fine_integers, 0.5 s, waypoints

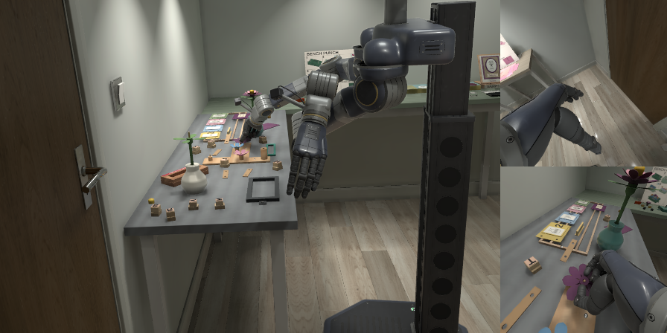R 611 -534 24, 49 4 -87, 10 -99 1, 11, tips 18 29 106, 18 65 107, 6 44 74, -10 40 66, -22 38 59. L 283 384 188, 30 -2 -96, 9 -99 5, 96, tips 15 12 123, 21 -106 124, 4 -106 125, -13 -107 122, -28 -104 102. Base. Camera 152 1458 589, 20 -93 -32, -98 -19 -6
61116,-53446,2432,-30155,-1617,-7956,1064,1780,2857,10591,1779,6488,10736,603,4353,7409,-971,4037,6625,-2156,3849,5912,28265,38432,18841,30722,1533,4630,9600,1502,1196,12309,2112,-10563,12425,395,-10617,12531,-1257,-10692,12153,-2813,-10438,10222,0,0,0

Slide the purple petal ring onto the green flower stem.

61016,-53394,2356,-30137,-1595,-7909,126,1719,3394,10660,1889,5658,10813,573,4367,7387,-973,4025,6587,-2061,3928,5851,28296,38388,18856,30718,1534,4624,9600,1502,1195,12310,2112,-10562,12425,395,-10616,12531,-1257,-10692,12153,-2813,-10437,10222,1,-2,0
